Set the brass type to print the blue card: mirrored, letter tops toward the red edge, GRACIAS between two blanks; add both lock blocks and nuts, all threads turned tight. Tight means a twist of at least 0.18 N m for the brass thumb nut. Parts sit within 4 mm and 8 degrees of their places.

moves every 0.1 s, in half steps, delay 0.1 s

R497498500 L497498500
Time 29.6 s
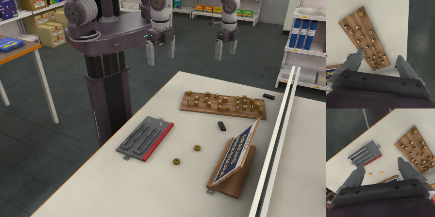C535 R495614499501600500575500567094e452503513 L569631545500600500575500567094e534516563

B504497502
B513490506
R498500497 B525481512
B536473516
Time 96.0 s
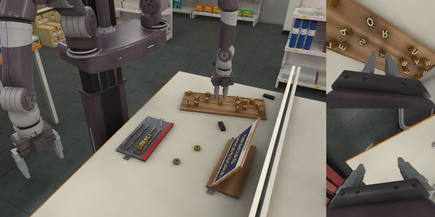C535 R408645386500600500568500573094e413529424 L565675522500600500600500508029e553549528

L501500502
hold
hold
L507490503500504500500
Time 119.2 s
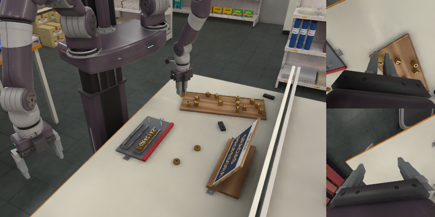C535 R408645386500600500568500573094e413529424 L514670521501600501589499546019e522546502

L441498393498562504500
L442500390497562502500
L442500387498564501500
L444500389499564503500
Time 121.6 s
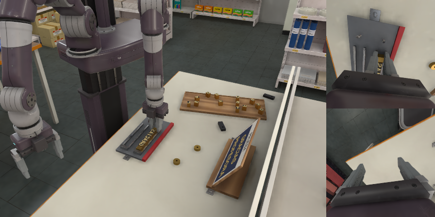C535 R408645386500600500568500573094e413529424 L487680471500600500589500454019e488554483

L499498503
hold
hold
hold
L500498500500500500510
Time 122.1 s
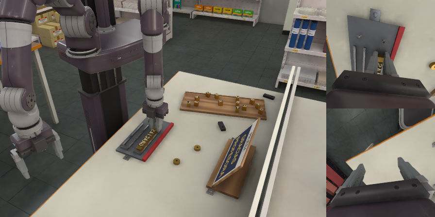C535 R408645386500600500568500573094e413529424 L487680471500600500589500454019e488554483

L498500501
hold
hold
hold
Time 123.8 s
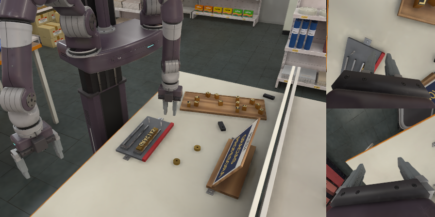C535 R408645386500600500568500573094e413529424 L507672492499600500599501486029e511545491

L565498580501466497500
L565498580501466497500
L565500580502466499500
L567500578502466499500
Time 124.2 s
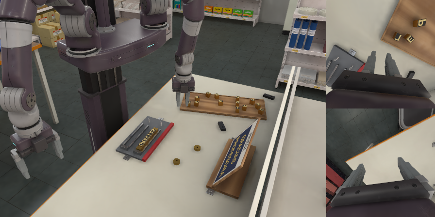C535 R408645386500600500568500573094e413530424 L521672509499600499599501512029e531546503

L566502577502466499500
L562506574502466499500
L553512564501472497500
L536514543501482497500
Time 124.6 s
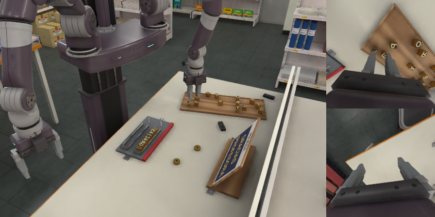C535 R408645386500600500568500573094e413530424 L535673525499600499593501536029e546548521

L517512524502490499500
L508506509
hold
hold
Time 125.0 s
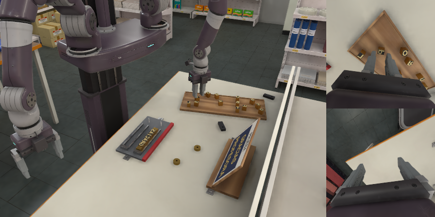C535 R408645386500600500568500573094e413530424 L539675529500600500591500542029e549549525

hold
L499506503
L499512503
L499516503
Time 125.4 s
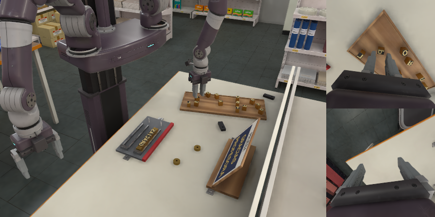C535 R408645386500600500568500573094e413530424 L539676529500600500591500542029e549551525

L499518503
L498516501
L500512500
L501506502
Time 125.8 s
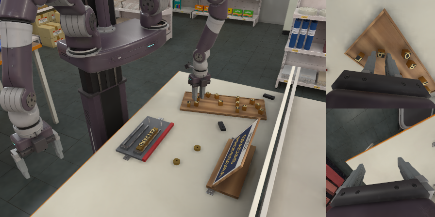C535 R408645386500600500568500573094e413530424 L539680529500600500591500542029e550555524

L499502503500500500471
hold
hold
hold
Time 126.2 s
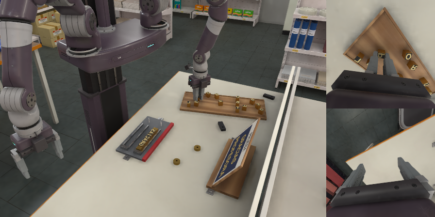C535 R408645386500600500568500573094e413530424 L539681529500600500591500542019e550555524

L499496503
L499486503
L499474503
L499464503
L497456499500498500500
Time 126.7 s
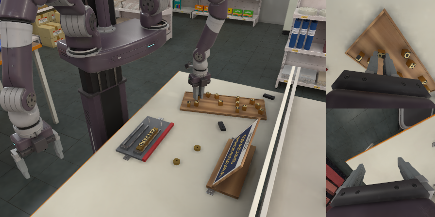C535 R408645386500600500568500573094e413530424 L539676529500600500591500542019e549550525

L487464487500488500500
L472476473500476500500
L448488450500458500500
L428496432500442500500
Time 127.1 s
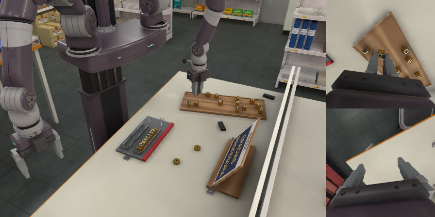C535 R408645386500600500568500573094e413530424 L534670525500600501584499554019e541544516

L417500419498434501500
L413500412498430501500
L413498412498428501500
L412498414497428499500
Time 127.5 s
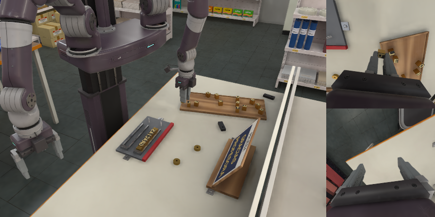C535 R408645386500600500568500573094e413530424 L516670506501600501548498588019e517544496

L413500415496428500500
L413500412497428502500
L415500411498428501500
L414498410498426501500
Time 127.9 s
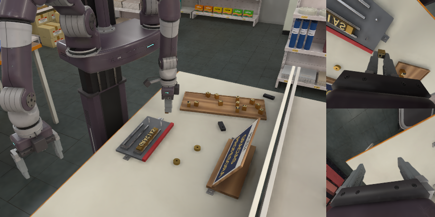C535 R408645386500600500568500573094e413529424 L497670487501600500495500600019e494543487

L413498412498428501500
Re498502497 L416498413498430501500e431512491
L417498408499430498500
L417496410499430498500
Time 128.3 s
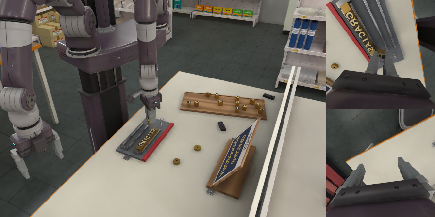C535 R408645386500600500568500573094e413529424 L475671466501600501439500579019e478546485

L420502420498436501500
L432508431497444502500
L456510455496462500500
L476510477497480499500
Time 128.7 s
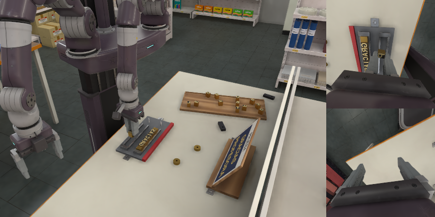C535 R407645386500600500568500573094e413529424 L461672452500600500414500551019e469553483

L490508492498492501500
hold
L501498502
hold
